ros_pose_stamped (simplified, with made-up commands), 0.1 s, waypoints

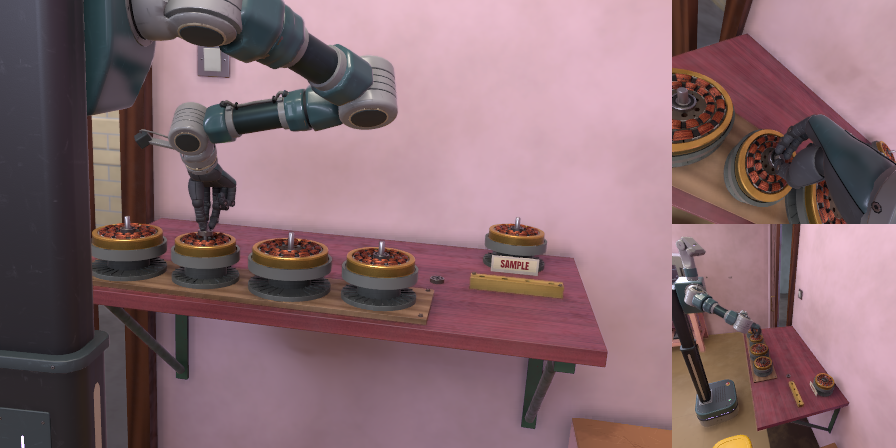R 450 -50 124, -2 0 -100, 100 -9 -2, 5, tips 16 38 122, 23 58 124, 6 58 123, -10 40 64, -21 39 58. Base. Camera -906 -456 478, 97 11 -24, 12 -99 4
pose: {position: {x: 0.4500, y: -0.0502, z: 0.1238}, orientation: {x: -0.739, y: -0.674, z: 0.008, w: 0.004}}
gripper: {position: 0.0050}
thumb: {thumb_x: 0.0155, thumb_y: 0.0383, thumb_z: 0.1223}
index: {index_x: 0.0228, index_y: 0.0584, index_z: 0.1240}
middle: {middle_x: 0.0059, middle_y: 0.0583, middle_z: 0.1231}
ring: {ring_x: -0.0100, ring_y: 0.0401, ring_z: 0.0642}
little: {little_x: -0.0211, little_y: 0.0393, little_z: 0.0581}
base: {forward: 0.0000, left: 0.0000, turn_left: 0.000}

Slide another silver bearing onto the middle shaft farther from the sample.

pose: {position: {x: 0.4510, y: -0.0502, z: 0.1242}, orientation: {x: -0.739, y: -0.674, z: 0.007, w: 0.004}}
gripper: {position: 0.0000}
thumb: {thumb_x: 0.0185, thumb_y: 0.0605, thumb_z: 0.1119}
index: {index_x: 0.0210, index_y: 0.0469, index_z: 0.1201}
middle: {middle_x: 0.0054, middle_y: 0.0479, middle_z: 0.1191}
ring: {ring_x: -0.0100, ring_y: 0.0401, ring_z: 0.0613}
little: {little_x: -0.0206, little_y: 0.0393, little_z: 0.0569}
base: {forward: -0.0002, left: 0.0001, turn_left: 0.000}
